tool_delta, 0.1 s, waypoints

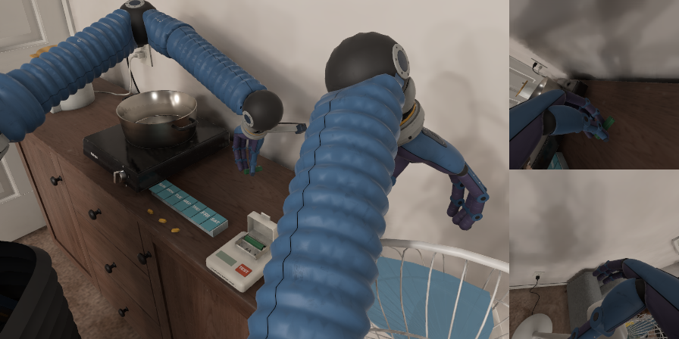R 218 366 432, 0 100 0, 100 0 4, 116, tips 15 -27 139, 23 111 142, 6 111 142, -11 112 137. L -8 577 861, -5 100 -1, 31 1 -95, 9, tips 15 -31 144, 23 -56 142, 6 -54 142, -10 -50 137. Camera 644, 0 56 83, 100 0 0

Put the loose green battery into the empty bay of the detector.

R500499499500500500500 L484527489508496517491t502487499i499508497m500505498r500500500
